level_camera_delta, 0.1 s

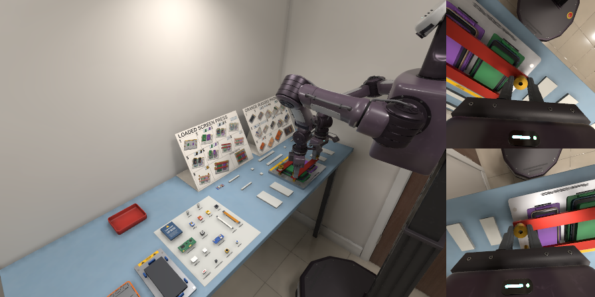R 505 712 1103, 0 100 0, -78 0 -62, 27. L 352 711 946, 0 100 0, -19 0 -98, 29. Base. Camera 774, -1 51 86, 100 1 0

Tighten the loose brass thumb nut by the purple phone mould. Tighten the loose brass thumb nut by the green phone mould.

R500500500500506500511 L500500500500506500515 B500500500
